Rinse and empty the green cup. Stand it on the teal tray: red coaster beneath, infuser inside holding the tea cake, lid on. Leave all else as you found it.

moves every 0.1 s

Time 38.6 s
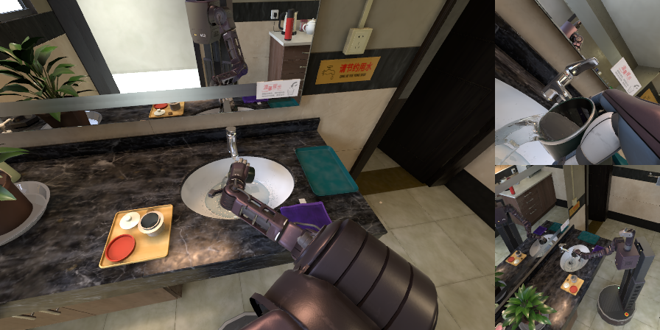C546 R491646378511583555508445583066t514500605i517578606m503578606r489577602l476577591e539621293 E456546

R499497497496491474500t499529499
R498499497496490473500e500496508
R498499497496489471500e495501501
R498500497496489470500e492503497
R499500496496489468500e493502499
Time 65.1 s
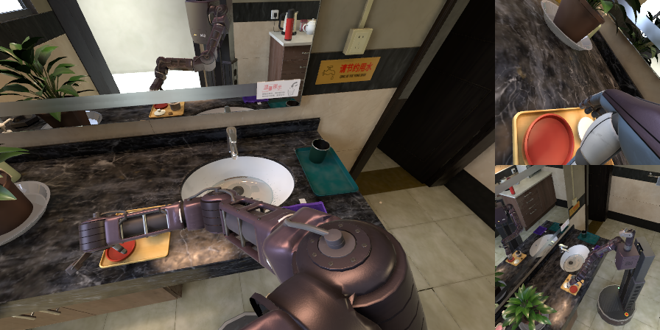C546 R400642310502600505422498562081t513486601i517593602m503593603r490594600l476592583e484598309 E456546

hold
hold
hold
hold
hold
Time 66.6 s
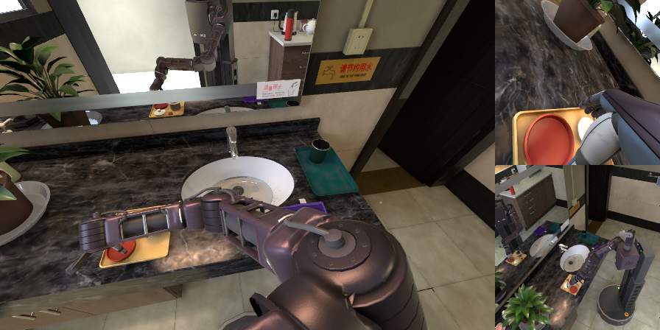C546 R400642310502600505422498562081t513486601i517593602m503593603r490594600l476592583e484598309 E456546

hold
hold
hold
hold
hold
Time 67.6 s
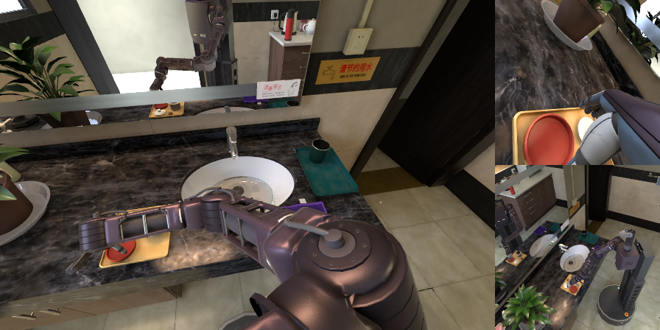C546 R400642310502600506422498562081t513486601i517593602m503593603r490594600l476592583e484598309 E456546

hold
hold
hold
hold
hold
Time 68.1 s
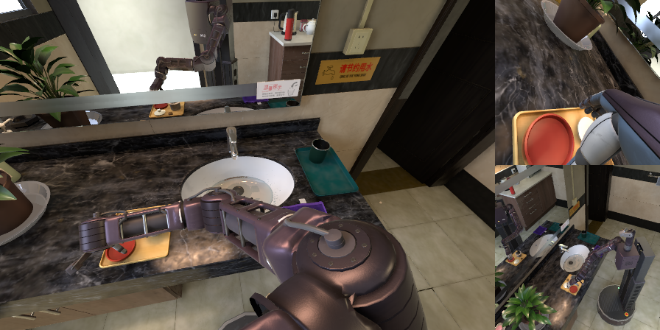C546 R400642310502600506422498562081t513486601i517593602m503593603r490594600l476592583e484598309 E456546

hold
hold
hold
hold
hold
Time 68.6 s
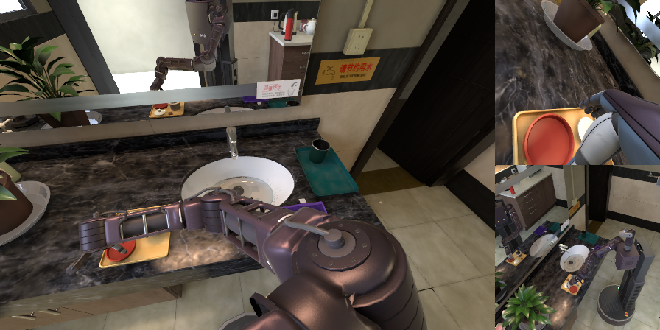C546 R400642310502600505422498562081t513486601i517593602m503593603r490594600l476592583e484598309 E456546

hold
hold
hold
hold
hold
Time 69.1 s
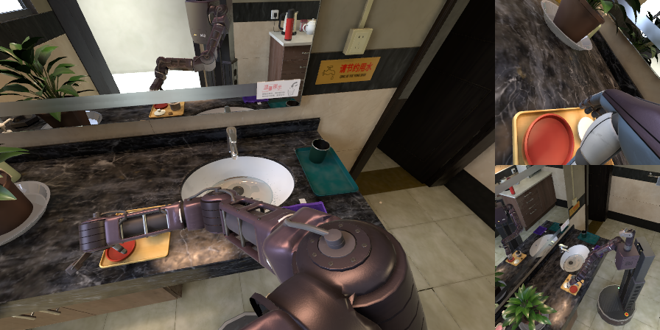C546 R400642310502600505422498562081t513486601i517593602m503593603r490594600l476592583e484598309 E456546

hold
hold
hold
hold
hold
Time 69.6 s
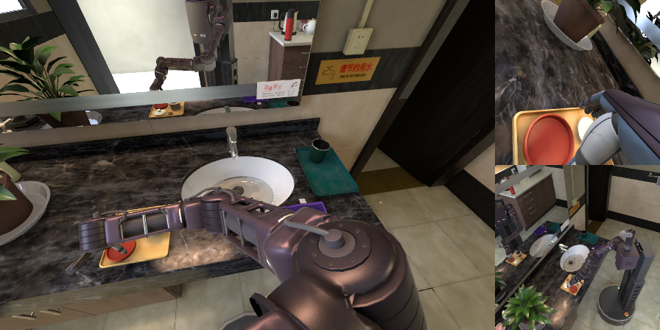C546 R400642310502600506422498562081t513486601i517593602m503593603r490594600l476592583e484598309 E456546

hold
hold
hold
hold
hold
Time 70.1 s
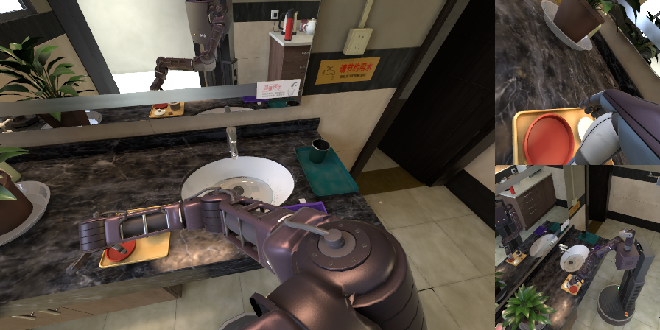C546 R400642310502600505422498562081t513486601i517593602m503593603r490594600l476592583e484598309 E456546

hold
hold
hold
hold
hold
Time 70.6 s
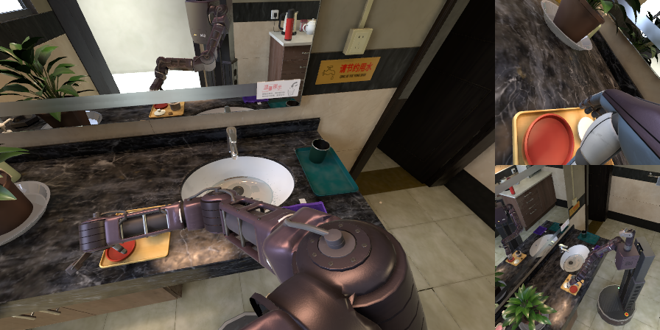C546 R400642310502600505422498562081t513486601i517593602m503593603r490594600l476592583e484598309 E456546

hold
hold
hold
hold
hold
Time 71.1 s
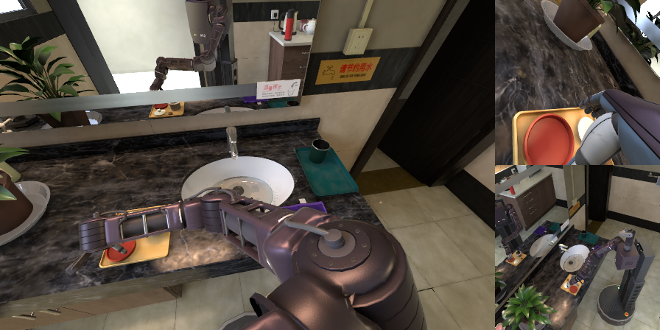C546 R400642310502600506422498562081t513486601i517593602m503593603r490594600l476592583e484598309 E456546

hold
hold
hold
hold
hold
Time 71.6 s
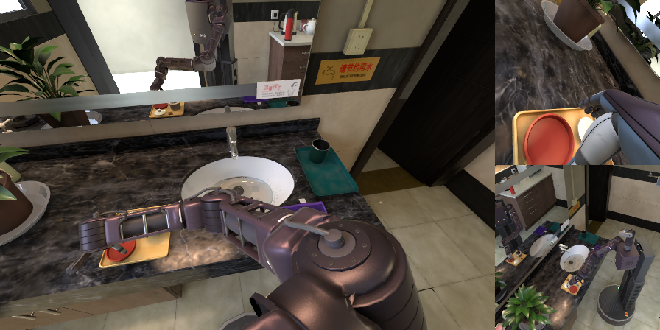C546 R400642310502600505422498562081t513486601i517593602m503593603r490594600l476592583e484598309 E456546

hold
hold
hold
hold
hold
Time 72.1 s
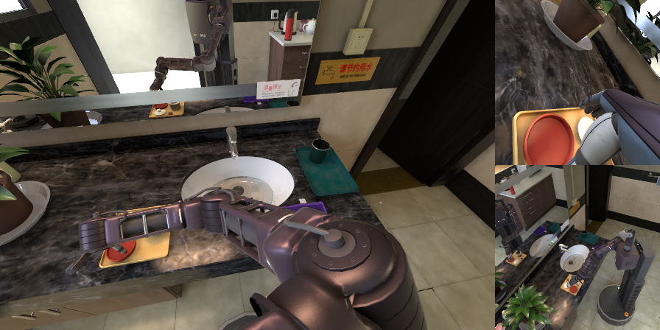C546 R400642310502600506422498562081t513486601i517593602m503593603r490594600l476592583e484598309 E456546

hold
hold
R500509499
R499518499
R499524499
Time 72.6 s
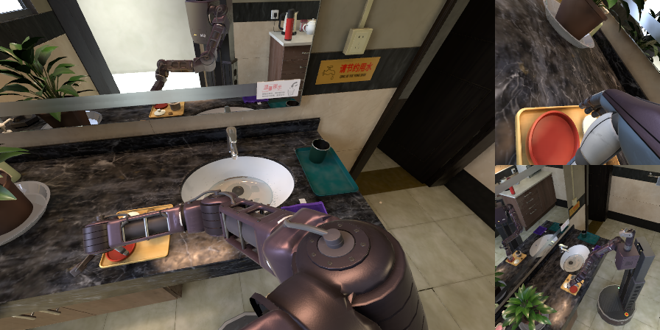C546 R400646310502600505422498562081t513486601i517593602m503593603r490594600l476592583e484600307 E456546

R499524498500500499500
R500519498
R500514499
hold
R500502499
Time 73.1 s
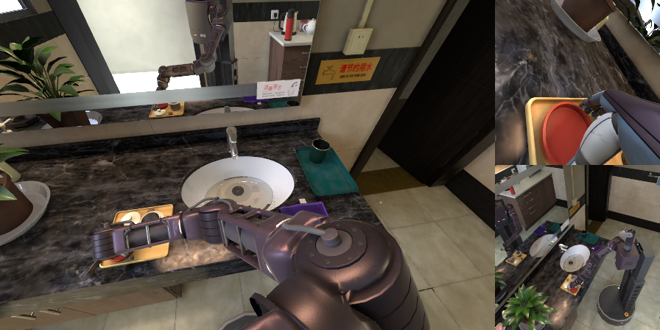C546 R399655310503600505422499562081t513486601i517593602m503593603r490594600l476592583e484602304 E456546

hold
hold
hold
Rt500502501i500494502m500496502r500496502l500496503
Rt500511503i500486503m500489502r500488502l500491506
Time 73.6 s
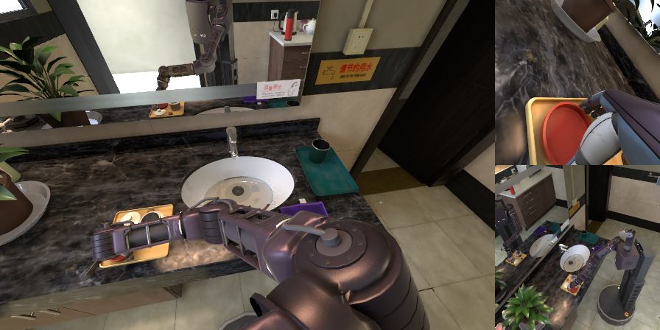C546 R399655310502600505422499562081t513487602i517589604m503592604r490592601l476589585e484602304 E456546

Rm500488502l500490506
Rm500490501
Rt500495499i500499501m500493501r500495501
Rt500497499i500496501m500499500r500494501l501497501
Rt500505501i500492501m500499500
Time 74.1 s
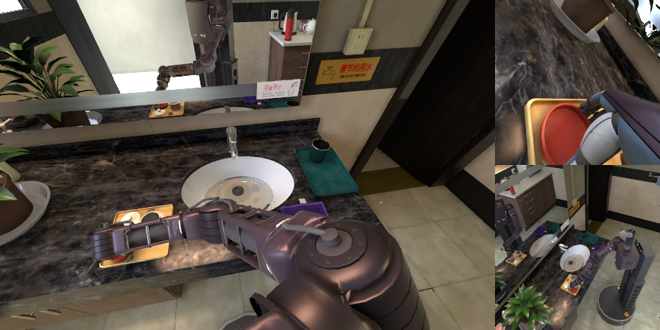C546 R399655310502600506422498562081t513488602i517583605m503584605r490580602l477580590e484602304 E456546

Rt500514503i500491501m500498501
R501500499t500516503m500496501
R501491499i500490501m500495501l500499501
R500479499t501517504i499484501m500490500r500494500l500494502
R500463499i499482501m500492500e500487514
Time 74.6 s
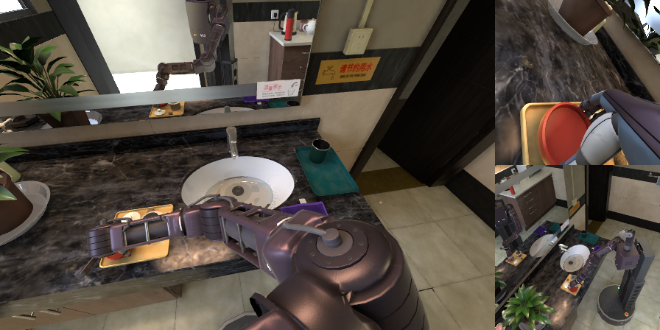C546 R400651310502600505422498562079t512491603i518583605m503582605r490576603l477577591e484601305 E456546

R503451500500501500500i499484501m500494500r500496500e499476523
R518451507500504500500i500486501m500496500r500501500l500499500e509466536
R537459515500507500500e521453548
R553475521499510500500e533449550
R562487525499512500500r500499500e540452543
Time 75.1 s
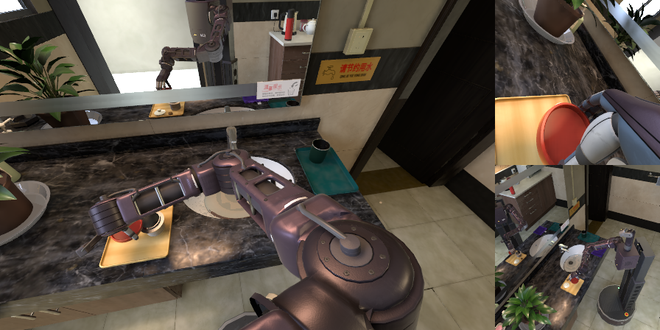C546 R416630317502600505429497571079t513489603i518582605m503581605r490575603l477573592e492582324 E456546

R564493526499512499500e545458534
R563494527500512499500e545460526
R562495528500512499500e549470519
R562496531499513499500e556482513
R561497533499512499500e559490507
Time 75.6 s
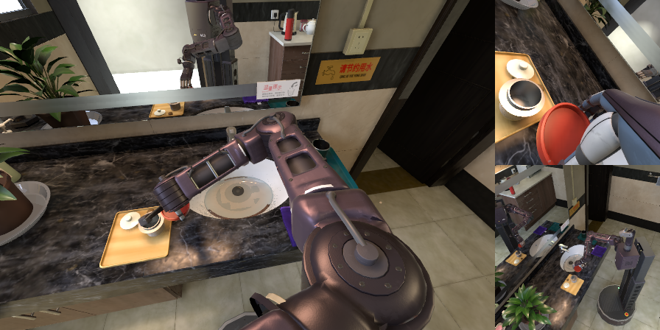C546 R445627331503600504444498583079t513489603i518582605m503581605r490575603l477573592e517566337 E456546

R559497535500512499500e559491502
R557497536500512499500e557491497
R556497536500512499500e556489493
R558498534500511500500e557490488
R561498532500511500500e554489484
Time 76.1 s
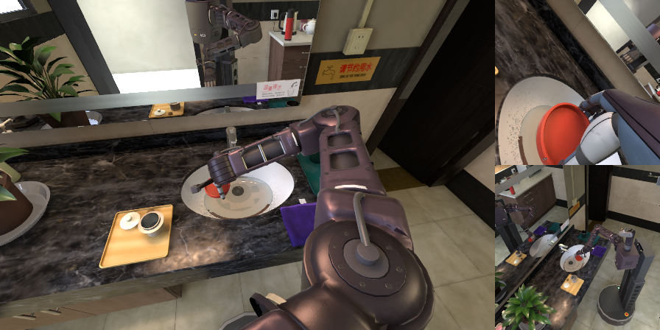C546 R475626349504600503463499593079t513489603i518582605m503581605r490575603l477573592e547561335 E456546

R562498526500512499500
R563498523500512499500
R564500517500511499500
R565501513501511500500
R567501511501512500500
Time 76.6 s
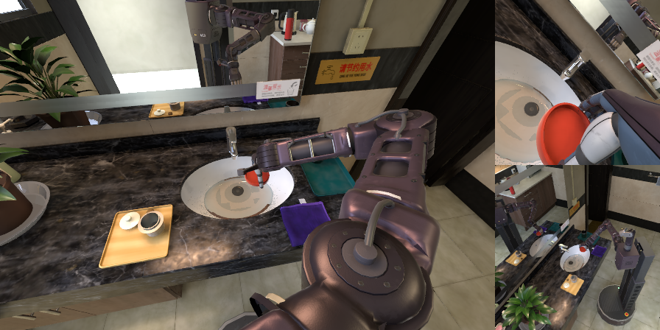C546 R512626361505600502484499599079t513489603i518582605m503581605r490575603l477573592e572556322 E456546

R567501510500512499500
R566501510500511499500
R566502512500511499500i498486501m501496500e528492469
R566502514500512500500
R565503516500512500500
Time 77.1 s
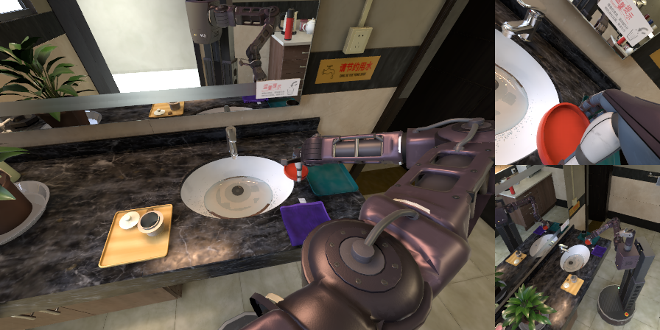C546 R547627368505600501506499600079t513489603i517582605m504581605r490575603l477573592e587551306 E456546

R565503518500512500500
R563504519500512499500
R563508519501512499500
R560514519501512499500e498504504
R544530514501509500500
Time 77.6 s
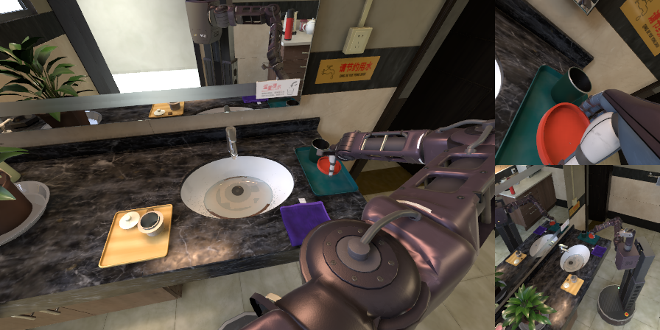C546 R580632378505600500526499596079t513489603i517582605m504581605r489575603l477573592e590549302 E456546

R524547508501505500500
R509549504
R500541502500500499500
R498528499
R498519498
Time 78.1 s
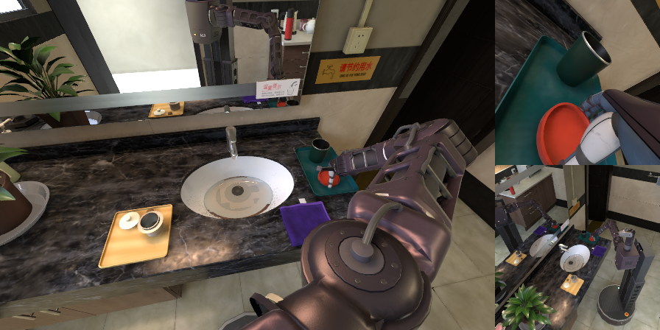C546 R584653379506600500528498596079t513489603i517582605m504581605r489575603l477573592e580557314 E456546

R499509498
hold
hold
hold
hold
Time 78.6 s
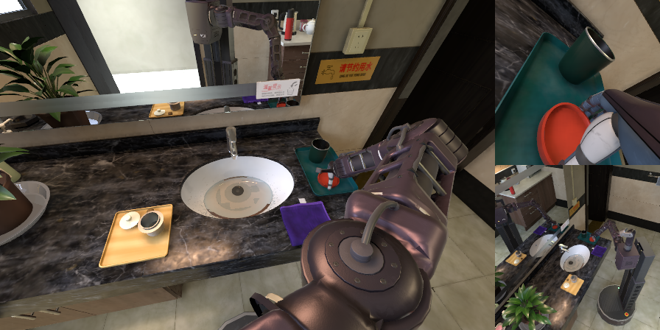C546 R584654379506600500528498596080t513489603i517582605m504581605r489575603l477573592e579558316 E456546

hold
hold
hold
hold
hold
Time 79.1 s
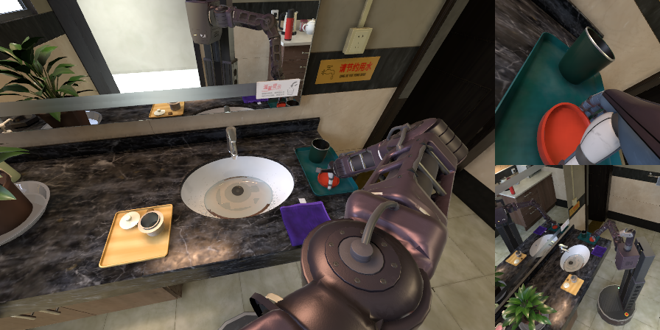C546 R584654379506600500528498596080t513489603i517582605m504581605r489575603l477573592e579558316 E456546

hold
hold
hold
hold
hold
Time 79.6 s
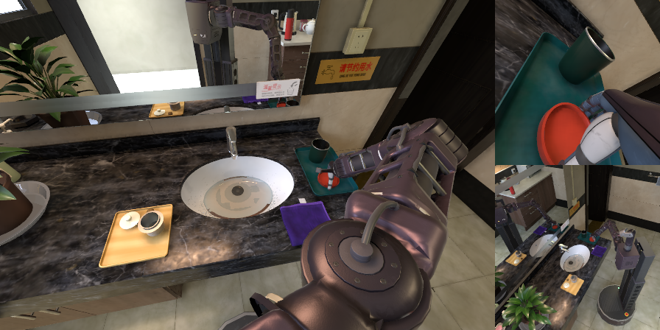C546 R584654379506600500528498596080t513489603i517582605m504581605r489575603l477573592e579558316 E456546

hold
hold
hold
hold
hold
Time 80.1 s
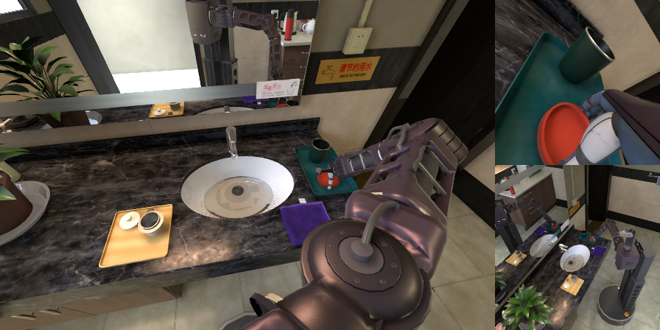C546 R584654379506600500528498596080t513489603i517582605m504581605r489575603l477573592e579558316 E456546

hold
hold
hold
hold
hold
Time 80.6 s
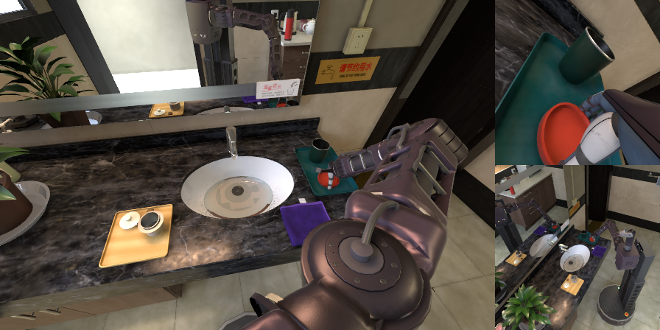C546 R584654379506600500528498596080t513489603i517582605m504581605r489575603l477573592e579558316 E456546

hold
hold
hold
hold
hold
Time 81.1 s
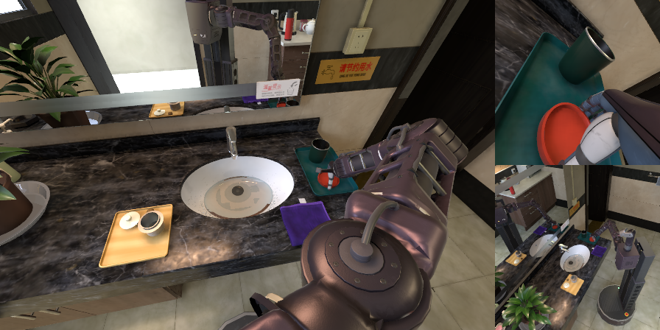C546 R584654379506600500528498596080t513489603i517582605m504581605r489575603l477573592e579558316 E456546

hold
hold
hold
hold
hold
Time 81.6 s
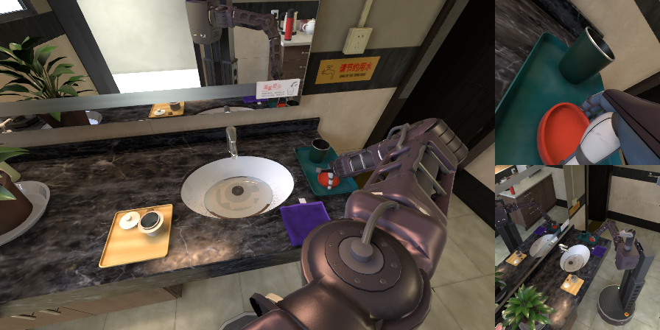C546 R584654379506600500528498596080t513489603i517582605m504581605r489575603l477573592e579558316 E456546

hold
hold
hold
hold
hold
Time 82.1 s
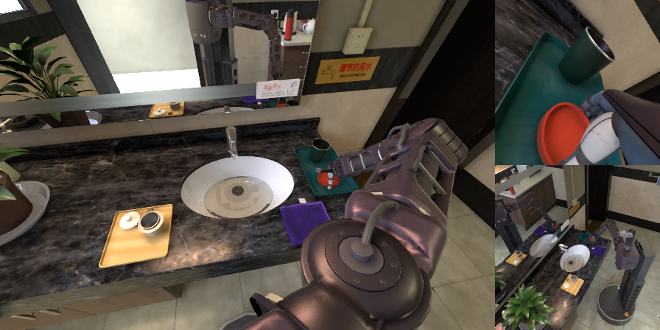C546 R584654379506600500528498596080t513489603i517582605m504581605r489575603l477573592e579558316 E456546

hold
Ri500486501m499496500
hold
hold
hold
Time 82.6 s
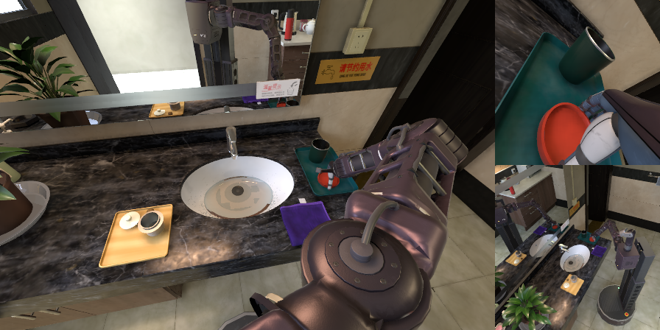C546 R584654379505600500528498596080t513489603i518582605m503581605r489575603l477573592e579558316 E456546

hold
hold
Rt500517504i500487501
Rt500508502i500494501m500498500
Rt500499500i500501500m500501500r500501500
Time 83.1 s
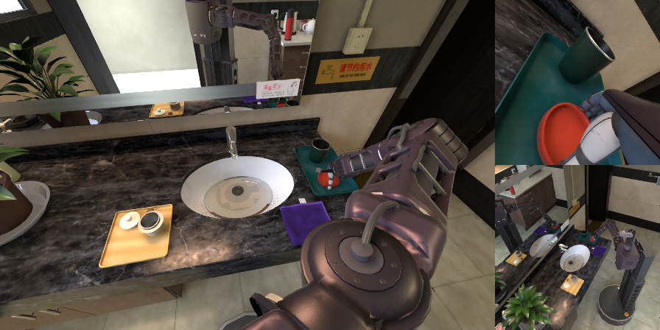C546 R584654379505600500528498596081t513488603i518582605m503581605r489575603l477573592e579558316 E456546

Rt500498499i500503500m500503500r500503500l500501500
Rt500495497i500504500m500505500r500505500l500503500
Rt500492495i500514495m500517496r500516498l500515494
Ri500511495m500519495r500517496l500516492
R498500500t500498499m500512497r500514496
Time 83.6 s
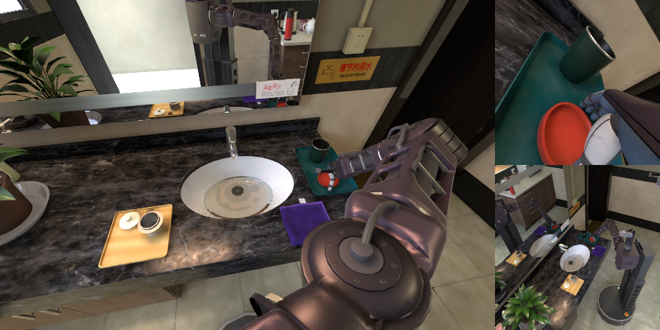C546 R584655379506600500528498596081t513480598i518595601m503598601r489592600l477587586e578558316 E456546

Rt502502501i500501499m500501499
Rt502503502m500497501l500503498
Rl500503498
Rl499503498
Rt498500499l499503498
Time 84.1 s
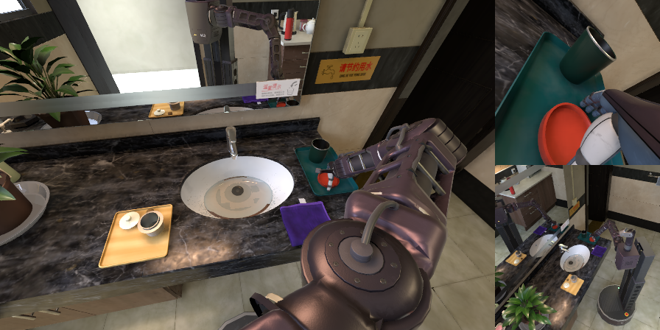C546 R584655379506600500528498596081t515483600i518596600m503597602r489596599l477591584e578558316 E456546

Rl499503498
Rt498500500
hold
hold
hold
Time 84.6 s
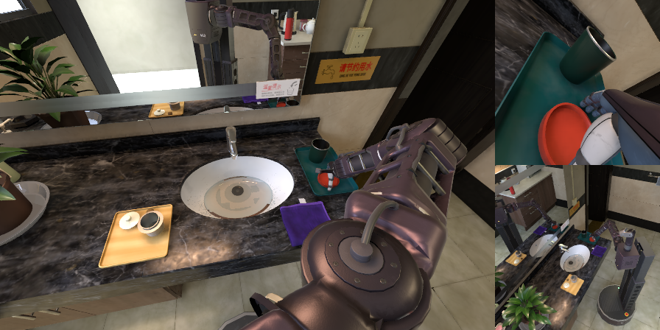C546 R584655379506600500528498596081t512483600i518596600m503596602r489596599l476594582e578558316 E456546

hold
hold
R498498499
hold
hold
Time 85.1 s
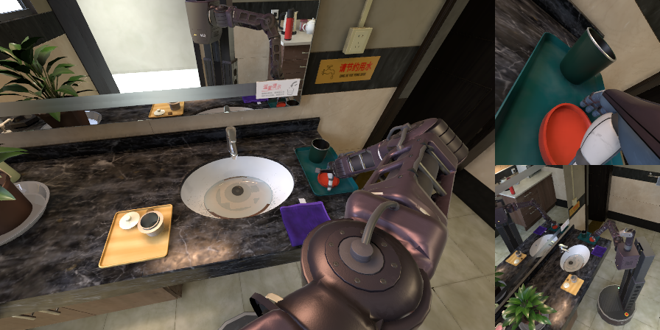C546 R583654379506600500528498596081t512483600i518596600m503596602r489596599l476594582e579557316 E456546

hold
hold
hold
R499488500e505495496
R499475500
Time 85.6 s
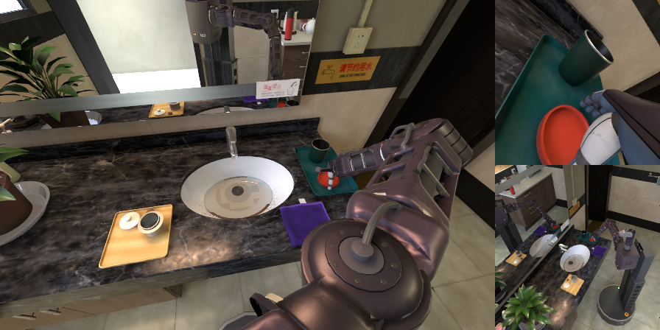C546 R583652379506600500529498596081t512483600i518596600m503596602r489596599l476594582e579557314 E456546

R499458499
R499449501
R496449513504496498500
R492456528509491496500
R488472543514487495500
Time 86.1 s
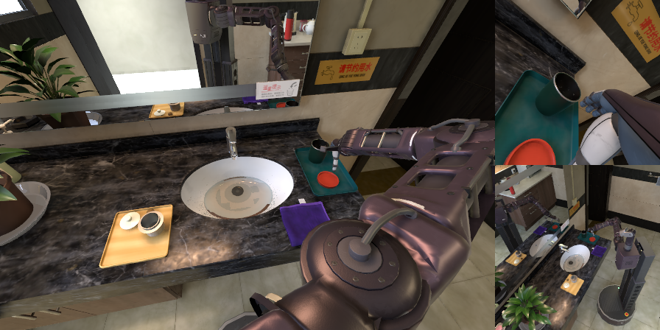C546 R582629387509599509521489597081t512483600i518596600m503596602r489596599l476594582e587551305 E456546

R487487551516486494500e483508524
R487495548515487494500
R489497539513488495500
R492497528510491496500
R494497517506494498500
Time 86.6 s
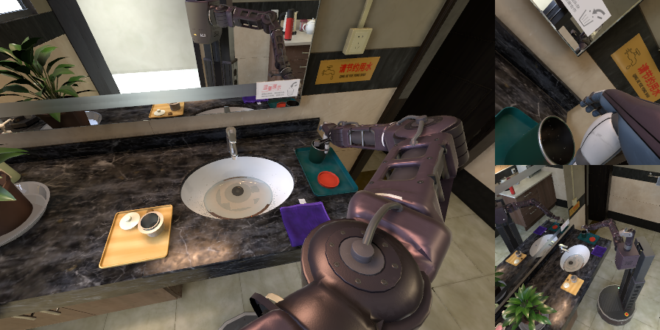C546 R577626408513594533499467594081t512483600i518596600m503596602r489596599l476594582e579555315 E456546

R496498509503497499500
hold
hold
hold
hold
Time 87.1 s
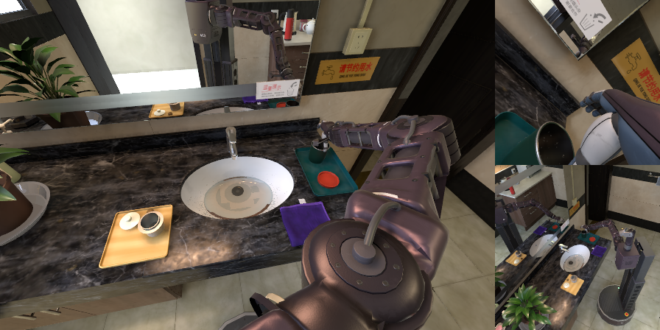C546 R577626410513593534498466594081t512483600i518596600m503596602r489596599l476594582e577556317 E456546

hold
hold
hold
hold
hold
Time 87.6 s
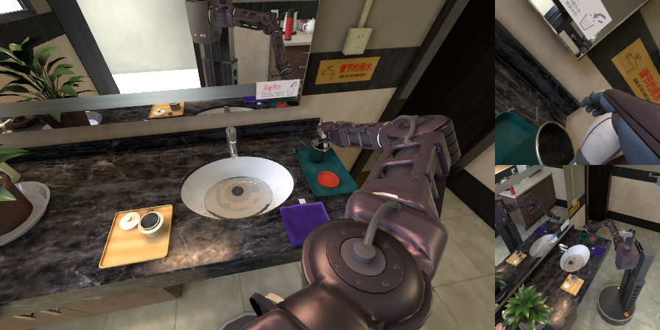C546 R577626410513593534498466594081t512483600i518596600m503596602r489596599l476594582e577556317 E456546

hold
hold
hold
hold
hold
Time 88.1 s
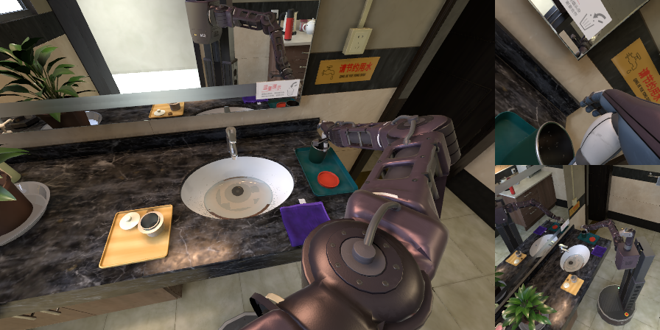C546 R577626410513593534498466594081t512483600i518596600m503596602r489596599l476594582e577556317 E456546

hold
hold
hold
hold
hold
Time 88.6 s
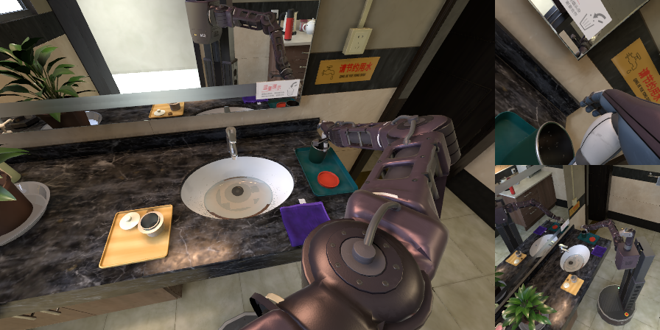C546 R577626410513593534498466594081t512483600i518596600m503596602r489596599l476594582e577556317 E456546

hold
hold
hold
hold
hold
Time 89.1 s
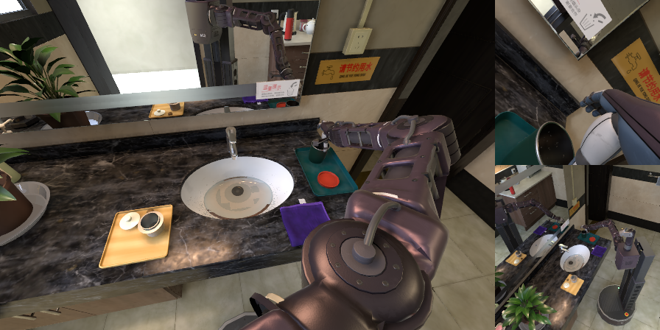C546 R577626410513593534498466594081t512483600i518596600m503596602r489596599l476594582e577556317 E456546

hold
hold
hold
hold
hold
